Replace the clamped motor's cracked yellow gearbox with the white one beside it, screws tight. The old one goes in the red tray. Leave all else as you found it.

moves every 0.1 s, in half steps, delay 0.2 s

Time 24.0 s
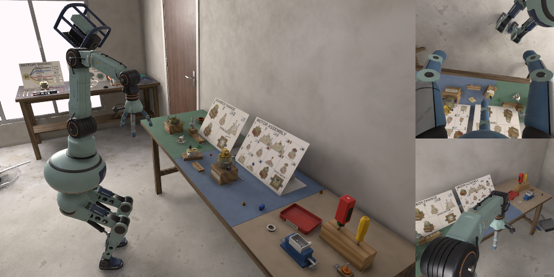C526 R412642567499600500488500599142t500418647i571541647m429541647e339565610

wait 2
B502498500
B503496500
B505494500
B506492500
B508490500
B509488500
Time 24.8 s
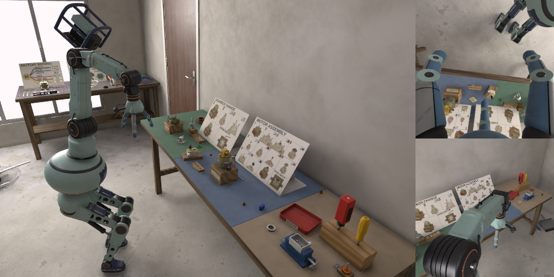C526 R414642565499600500488500599142t500418647i571541647m429541647e340565609

B511487500
B512485501
B514483501
B515481500
B516480500
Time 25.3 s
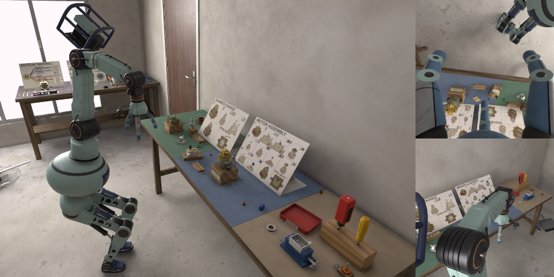C526 R419642559499600500488500599142t500418647i571541647m429541647e346565603

B518478500
B519476500
B520474501
B522473501
B523472500
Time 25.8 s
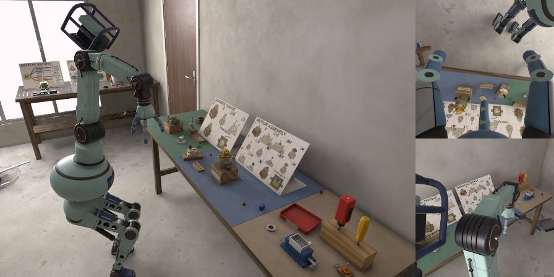C526 R431643548499600500488500599142t500418647i571541647m429541647e357565593

B524470500
B525469501
B525468501
B527466500
B528466500
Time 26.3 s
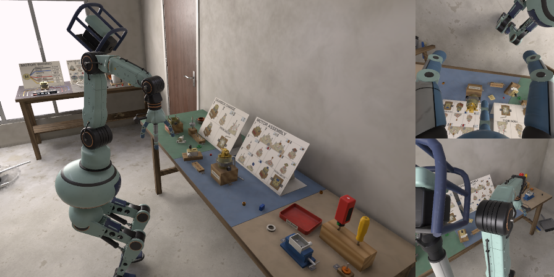C526 R446643534499600500488500599142t500418647i571541647m429541647e371565579

B529465501
B529464501
B529463501
B530462500
B531461500
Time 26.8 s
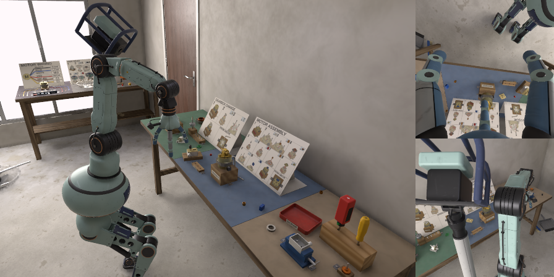C526 R464643517499600500487500599142t500418647i571541647m429541647e389565562

B532460501
B532460501
B532459501
B533459500
B533459500
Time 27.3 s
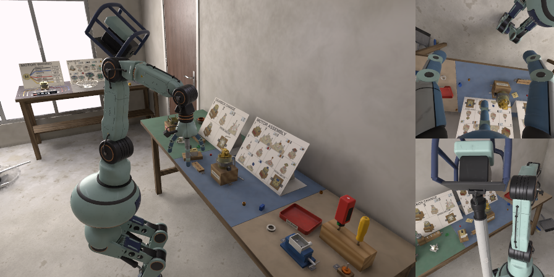C526 R483642498499600500487500599142t500418647i571541647m429541647e408565543

B533459501
B533460501
B533459501
B532459501
B532460501
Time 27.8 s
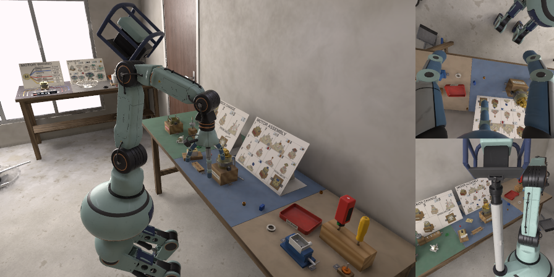C526 R504642478499600500487500599142t500418647i571541647m429541647e429565523

B532460500
B532461500
B532460501
B531461501
B530462500
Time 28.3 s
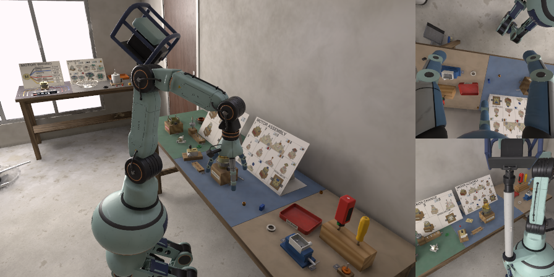C526 R524642459499600500487500599142t500418647i571541647m429541647e449565504

B530463500
B529464501
B528465501
B527465501
B526467500
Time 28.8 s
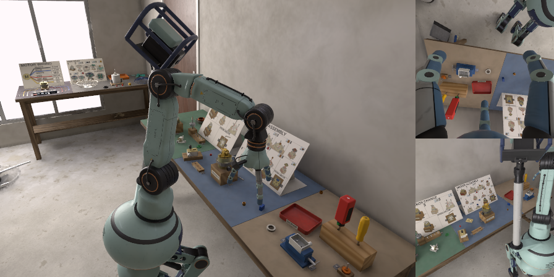C526 R543643442499600500486500599142t500418647i571541647m429541647e468565486

B526469500
B525469500
B524471501
B522472501
B521474500
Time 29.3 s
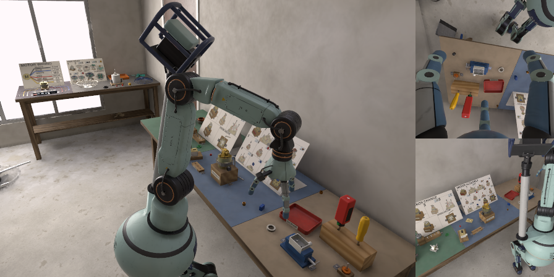C526 R560643426499600500486500599142t500418647i571541647m429541647e484565470

B520475500
B519476501
B517478501
B516480500
B515482500
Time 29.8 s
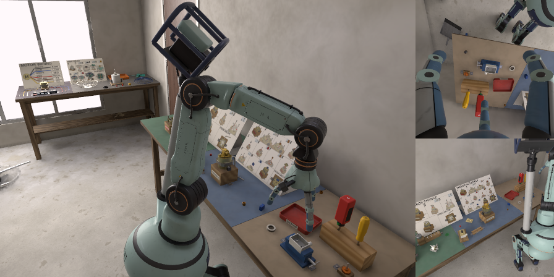C526 R573643414499600500486500599142t500418647i571541647m429541647e498565457

B513484500
B512485500
B510487500
B509489500
B507491500
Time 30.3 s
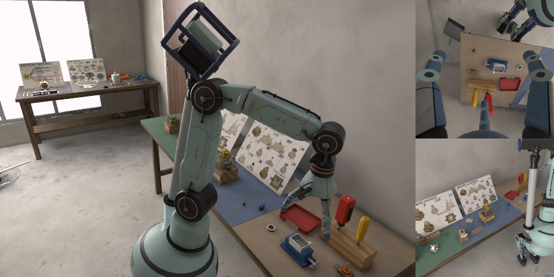C526 R581642406499600500486500599142t500418647i571541647m429541647e507565449

B506493500
B504494500
B503496500
hold
hold
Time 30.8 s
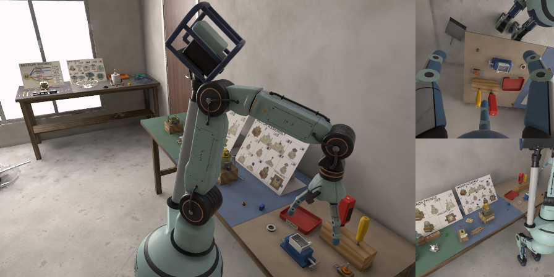C526 R585643403499600500486500599142t500418647i571541647m429541647e511565445

hold
hold
hold
hold
hold
R516504501
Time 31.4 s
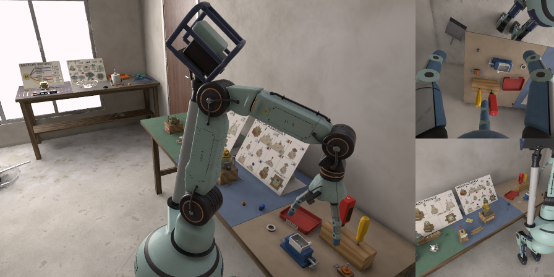C526 R585643402499600500486500599142t500418647i571541647m429541647e511565444

R534510506500502500500
R559518521496512502500
R575524537494524501500
R584532566491536500500
R584534589487544500500
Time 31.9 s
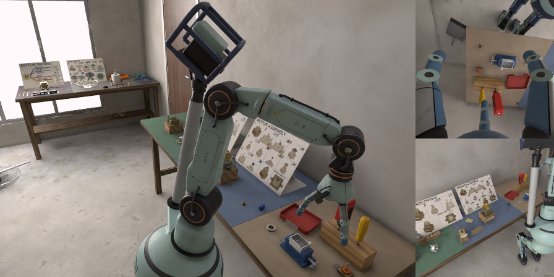C526 R594645405498600498492502600142t500418647i571541647m429541647e516565442

R578534605486548498500
R569532609488550497500
R565532613487550495500
R563532614487548495500
R562536617486550493500
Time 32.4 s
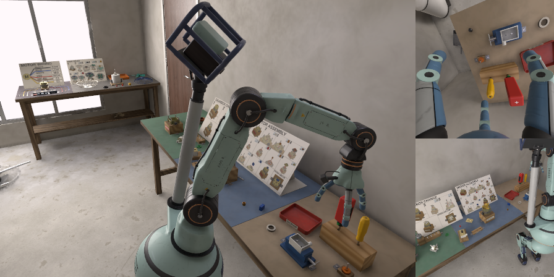C526 R615654430495599486534515593142t500418647i571541647m429541647e533570440

R556544617485550492500
R541558614485548492500
R526572605485548492500
R503588590484546490500
R484600569486542489500
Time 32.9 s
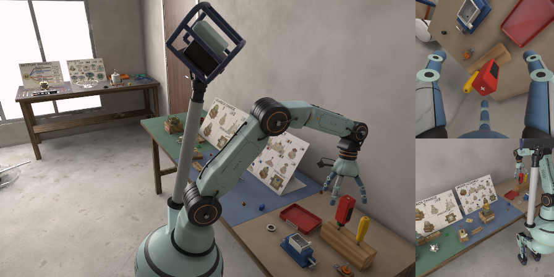C526 R629664457492596475569524569142t500418647i571541647m429541647e553582452

R481594540492526493500
R490578516
R498556501
R500538496
R502522495
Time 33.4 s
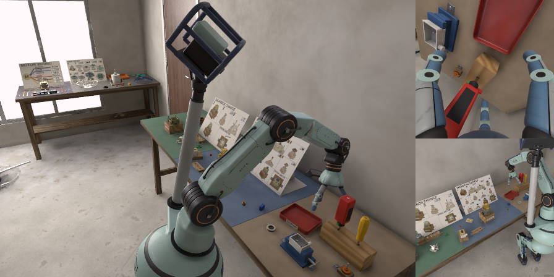C526 R627689473490594467587525543142t500418647i571541647m429541647e562592462

R500514496
hold
hold
hold
hold
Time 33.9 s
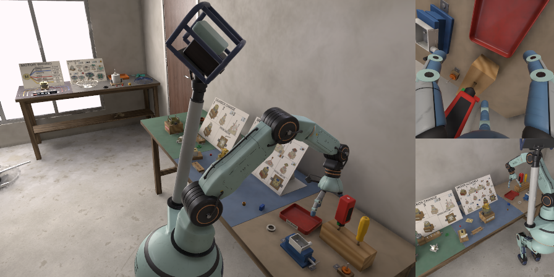C526 R627694472490594467587525543142t500418647i571541647m429541647e564594462

hold
R497500493
R492500484
R489498485
R487498491
R488500494
R488500494
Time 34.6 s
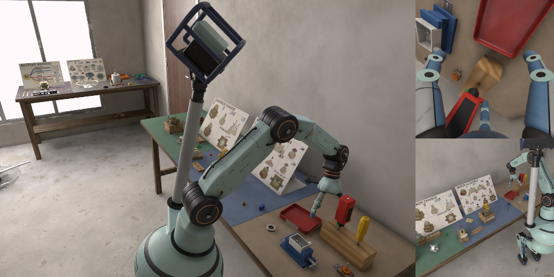C526 R626694469490594467587524544142t500418647i571541647m429541647e563592461

Rm501497501
R496500497m501495502
R497502499500502500500m502494502
Rm502493502
Rm502492502
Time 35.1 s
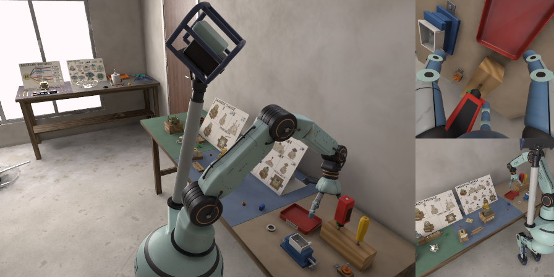C526 R624694468490594467586524544142t500418647i571541647m428545645e561591460

Rm503492502
R499500498m501498501
hold
Rm501500500
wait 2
R505490506t500509500i492495500m500501500
R511474510503496501500t500512500i490494500
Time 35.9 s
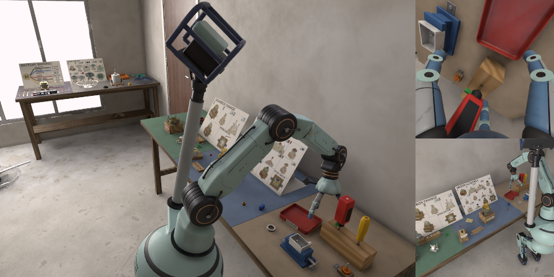C526 R624694468490594467587524544142t500418647i571541647m429540647e561591460

R518452500511486499500t500511500i490495500
R522430485520476500500t500508499i491495499
R523410469527468501500t500506500i491495500
R526398457529462502500t500505500i492495500
R524398453528460498500t500505500i496498500
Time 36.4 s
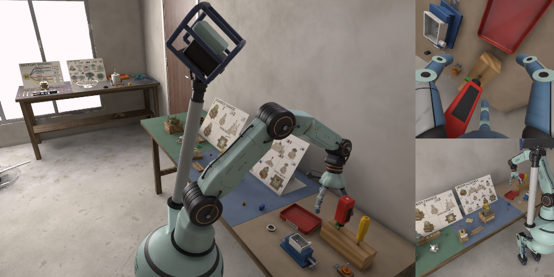C526 R627684468493596474582521553130t500431647i559534647m429541647e558587457

R522406454527464496500t500505500i498499500
R519426460521472497500t500505500
R518450467512482497500t500498501i492495500m509495503
R512482479505490497500t500497500i499499500m504497500
R505510491t500498500m509494500
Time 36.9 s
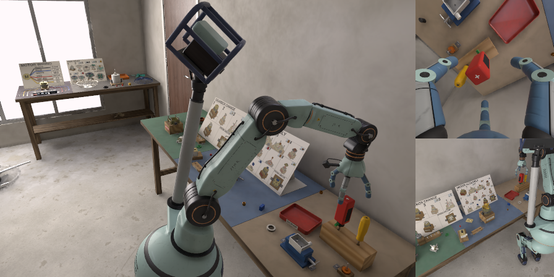C526 R633659457499600498560502580119t500439647i552530647m429541647e550579447

R501518497m507496498
R502514499t500501500m508496499
Rt500502500m509495499
R500502500t500503500m504498500
Rm504497500
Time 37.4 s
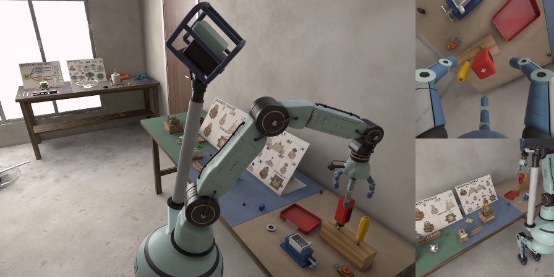C526 R635659454500600500556500583109t500438647i550529647m441534647e550579445

Rt500504500i493496500m507496501
Rt500514500i481489499m520488500
Rt500503500i496498500m505497500
Rt500497500i507504500m496502500
hold
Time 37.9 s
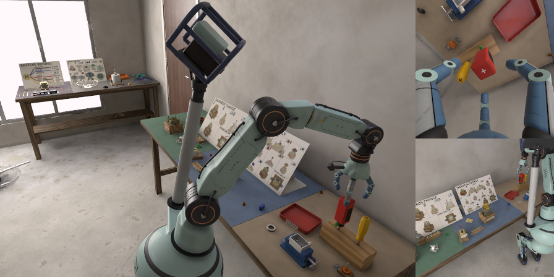C526 R635660454500600500556500583083t500447647i540523647m457525647e550579445

Rm494504499
R499502498t500506499i494497499m505497499
R496514497t500514500i490495500m509495500
R495532498i490494500m510494500
R496556500t500509500i490494500m510494500
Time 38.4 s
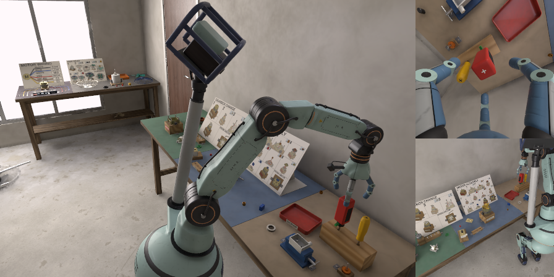C526 R635660454500600500556500583094t500445647i547527647m452528647e550579445

R498576501t500511500i490494500m510494500
R500586500t500512500i490494500m510494500
R500584500t500512500i489494500m511494500
R498564501t500513500i489494500m511494500
R498544501t500512500i489494500m511494500
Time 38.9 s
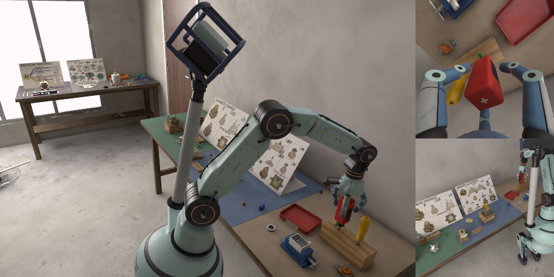C526 R634678454500600500556500583058t500464647i532519647m467519647e554582446

R500522500t500504498i496497498m505497498
Rt500511495i487492494m515489493
R500506500t500520490i478487487m526482485
Rt500523490i475486486m528481484
Ri477487487
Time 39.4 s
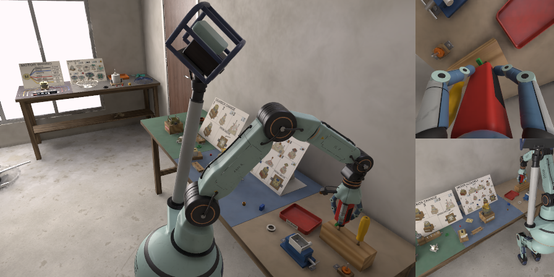C526 R634686454501600500556500583041t500471646i523513645m474517646e557584446

Rt500522490m527481485
Ri477488488
Rm527480485
hold
hold
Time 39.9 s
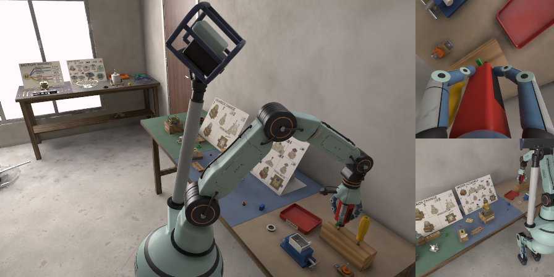C526 R634686454501600500556500583040t500472646i521513645m474517646e557584446

hold
Ri478488488m527479484
hold
hold
hold
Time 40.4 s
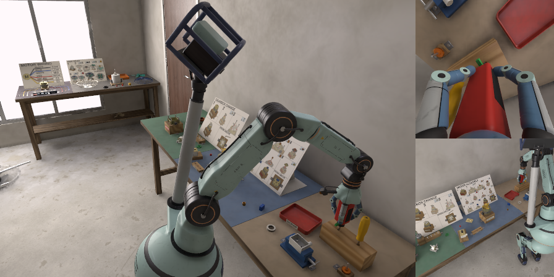C526 R634686454501600500556500583040t500472646i521513645m474516646e557584446

hold
R500498500
R500486500m526478484
R500466500
R500434500
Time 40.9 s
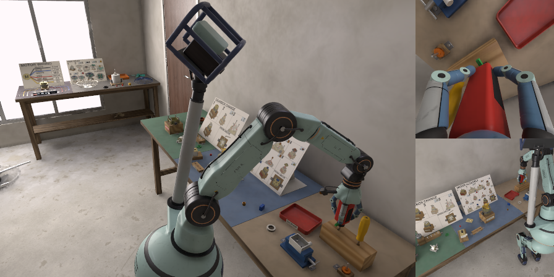C526 R634686454500600500556500583040t500472646i521513645m474516646e557584446

R495414504
R480408523
R461418543
R438438569
R422462588i479489489
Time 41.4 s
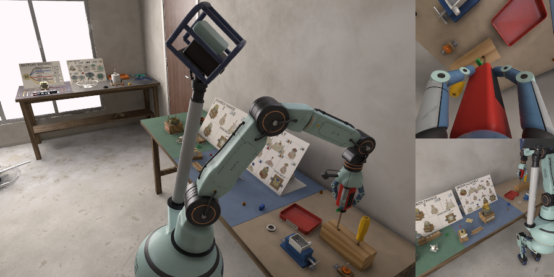C526 R631667457501600500556500583040t500472646i521512645m473515646e550579446

R415472596
R411472597
R413472597
R412470599
R415472596502500504500
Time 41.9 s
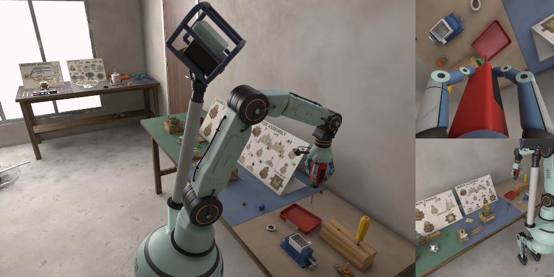C526 R610657481501600499557500583040t500472646i521513645m473515646e534571448

R413472597t500523490i480489490m526478484
R413472597
R413472597
R415472596
R412472599
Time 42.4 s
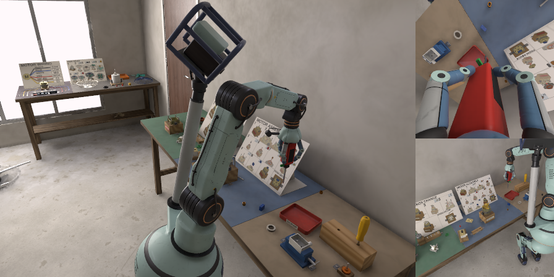C526 R587650507501600499557500582040t500472646i521513645m473515646e526568449

R412472599
R412472599
R412472599i481489491
R414472598
R414472598
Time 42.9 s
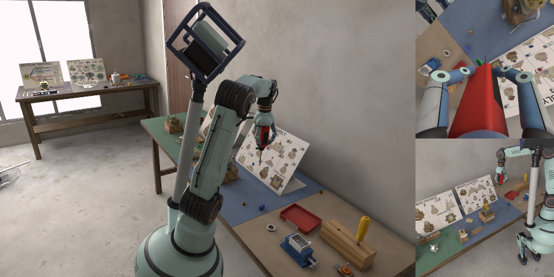C526 R564642533501600499557500582040t500472646i520513645m473515646e524569456

R413474597
R414474594
R420480589
R438502569
R460526546i482489490
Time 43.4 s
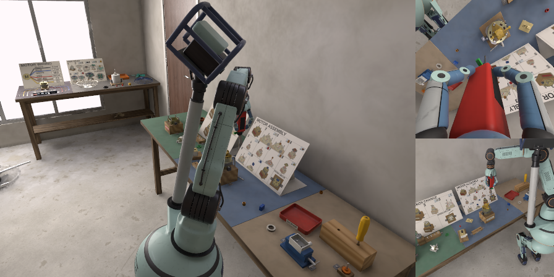C526 R541635560501600499557500582040t500472646i521513645m473515646e523573473

R482532522
R494530507
R500522500
R501512497501500502500t499523489i483490491m526478483
R499504498
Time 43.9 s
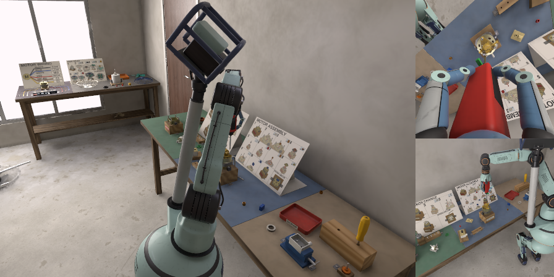C526 R534642568501600499557500582040t500471646i521513645m473515646e520577483

R500500500
hold
hold
hold
R501506497
R500512496499500498500
